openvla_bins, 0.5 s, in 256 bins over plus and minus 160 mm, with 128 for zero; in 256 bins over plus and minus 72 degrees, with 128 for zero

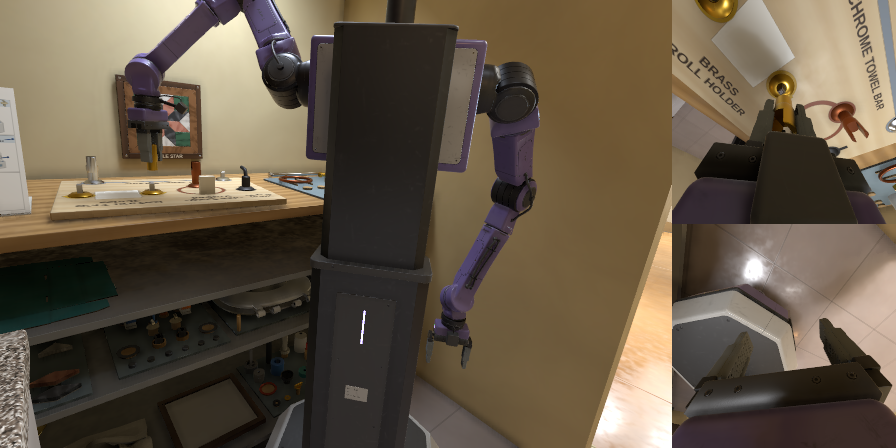R 336 415 1069, -7 96 27, 98 11 -16, 94. L -494 -180 938, -7 96 28, 18 -26 95, 29. Base. Camera 1082, 7 -96 -27

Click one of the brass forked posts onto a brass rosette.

128 128 128 128 128 128 255 126 138 130 128 128 128 0 128 128 128
